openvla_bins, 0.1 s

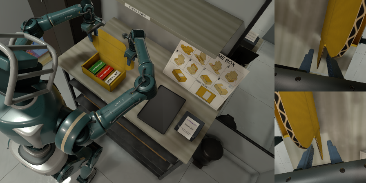R -36 -174 1172, -18 46 87, 57 -67 48, 34. L -264 -326 1241, -2 57 82, -59 66 -47, 33. Base. Camera 1095, 9 -51 -85

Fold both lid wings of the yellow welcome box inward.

128 128 128 128 128 128 1 128 128 128 128 128 128 0 128 128 128
